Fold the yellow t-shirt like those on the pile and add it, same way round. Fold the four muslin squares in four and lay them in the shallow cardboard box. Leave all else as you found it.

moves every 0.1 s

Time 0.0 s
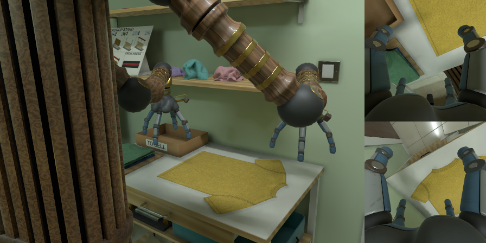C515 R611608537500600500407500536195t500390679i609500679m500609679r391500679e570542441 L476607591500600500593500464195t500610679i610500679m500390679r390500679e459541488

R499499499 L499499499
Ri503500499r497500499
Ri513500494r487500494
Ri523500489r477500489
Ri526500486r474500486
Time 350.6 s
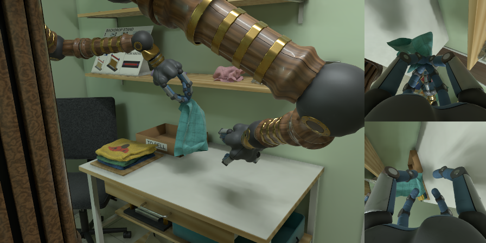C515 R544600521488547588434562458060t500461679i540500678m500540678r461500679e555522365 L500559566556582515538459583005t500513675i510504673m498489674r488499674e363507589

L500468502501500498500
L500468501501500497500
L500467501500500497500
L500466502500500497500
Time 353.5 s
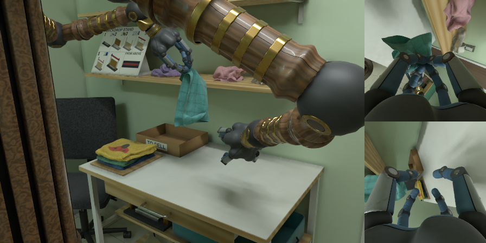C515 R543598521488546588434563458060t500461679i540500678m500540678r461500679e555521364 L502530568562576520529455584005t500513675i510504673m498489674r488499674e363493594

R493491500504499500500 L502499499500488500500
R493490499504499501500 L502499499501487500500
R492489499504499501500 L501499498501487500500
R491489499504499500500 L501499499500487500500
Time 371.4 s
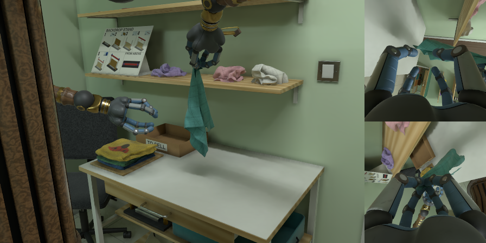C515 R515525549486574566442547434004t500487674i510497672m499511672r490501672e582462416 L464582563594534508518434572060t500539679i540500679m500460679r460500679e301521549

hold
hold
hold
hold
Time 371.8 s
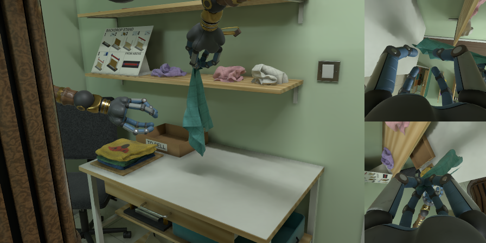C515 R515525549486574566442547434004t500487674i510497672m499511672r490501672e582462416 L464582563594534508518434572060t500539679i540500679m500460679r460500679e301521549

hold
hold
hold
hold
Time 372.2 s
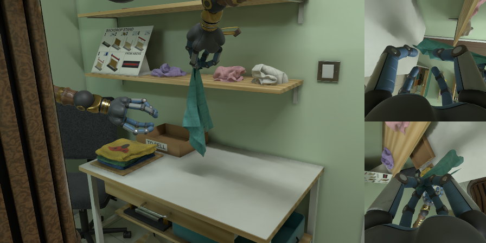C515 R515525549486574566442547434004t500487674i510497672m499511672r490501672e582462416 L464582563594534508518434572060t500539679i540500679m500460679r460500679e301521549

hold
hold
hold
hold
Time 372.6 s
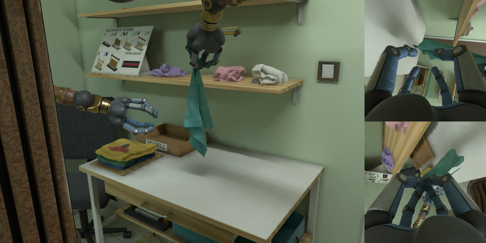C515 R515525549486574566442547434004t500487674i510497672m499511672r490501672e582462416 L464582563594534508518434572060t500539679i540500679m500460679r460500679e301521549

hold
hold
hold
hold
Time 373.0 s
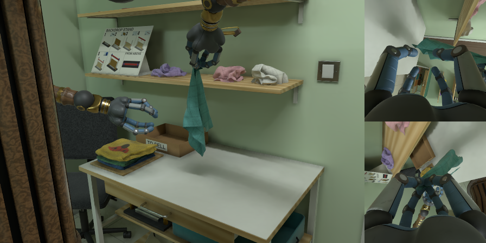C515 R515525549486574566442547434004t500487674i510497672m499511672r490501672e582462416 L464582563594534508518434572060t500539679i540500679m500460679r460500679e301521549

hold
hold
hold
hold
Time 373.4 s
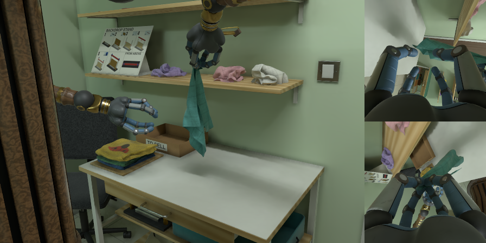C515 R515525549486574566442547434004t500487674i510497672m499511672r490501672e582462416 L464582563594534508518434572060t500539679i540500679m500460679r460500679e301521549

hold
hold
hold
hold
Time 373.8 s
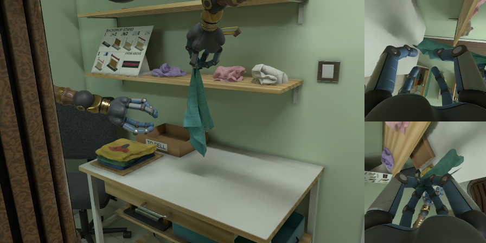C515 R515525549486574566442547434004t500487674i510497672m499511672r490501672e582462416 L464582563594534508518434572060t500539679i540500679m500460679r460500679e301521549

hold
hold
hold
hold
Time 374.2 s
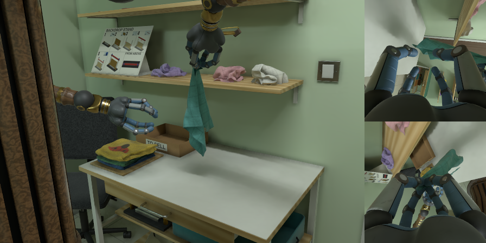C515 R515525549486574566442547434004t500487674i510497672m499511672r490501672e582462416 L464582563594534508518434572060t500539679i540500679m500460679r460500679e301521549

hold
hold
hold
hold
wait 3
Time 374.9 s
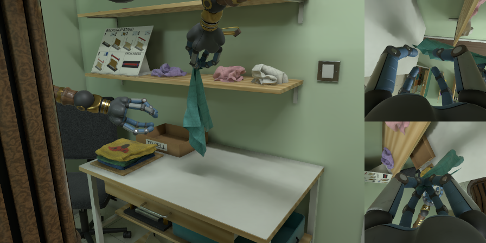C515 R515525549486574566442547434004t500487674i510497672m499511672r490501672e582462416 L464582563594534508518434572060t500539679i540500679m500460679r460500679e301521549

hold
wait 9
R500500499499502501500
R500500500498506502500 L500500498500499500500
R500500501498509503500
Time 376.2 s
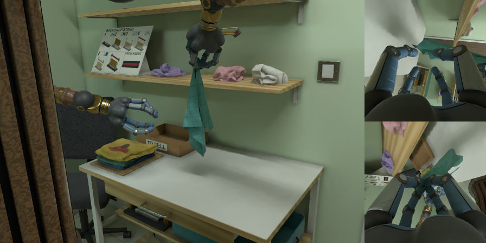C515 R515525549488575565437545437004t500487674i510497672m499511672r490501672e582462417 L464583563594534508518434573060t500539679i540500679m500460679r460500679e301522548

R501501501497512504500 L500500498
R501501501497513505500 L500501499500499500500
R501501502497513505500 L500501499
R501501502497513504500 L501501498500499500500
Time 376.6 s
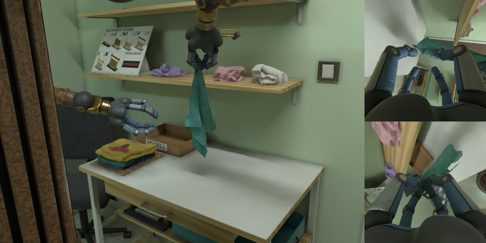C515 R516526550495578563422537449004t500487674i510497672m499511672r490501672e582465422 L464583563593534509517434573060t500539679i540500679m500460679r460500679e301523547

R501501501497513504500
R501501501497513505500 L500500498501499500500
R501501501497513505500 L500500498501498500500
R501500501497513504500 L501501497
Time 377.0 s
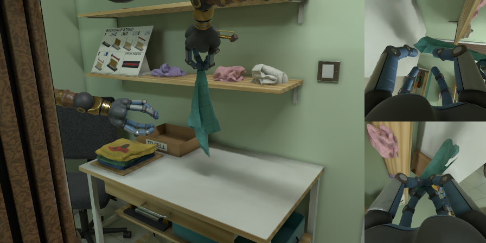C515 R517527551501581559411528464004t500487674i510497672m499511672r490501672e581468428 L465584562593534512516433573060t500539679i540500679m500460679r460500679e301525545

R501500501497513504500
R501501501497513505500 L501501498500499500500
R500500501497512505500 L501501498
R501500501497513504500 L501501498500499500500
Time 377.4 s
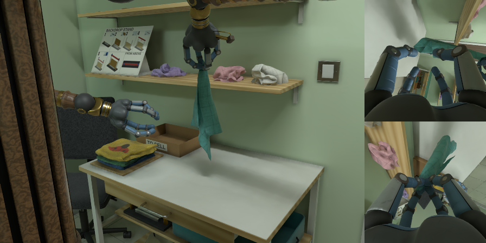C515 R518527552507584554404520481004t500487674i510498672m499511672r489501672e580469433 L465584562593534512515433573060t500539679i540500679m500460679r460500679e301527544

R501500501497513504500 L500500498500499500500
R500499501497513505500 L500500497500499500500
R500499500497513505500r521499486e497497514 L501500497500499500500
R500499500498513504500 L502501497500499500500
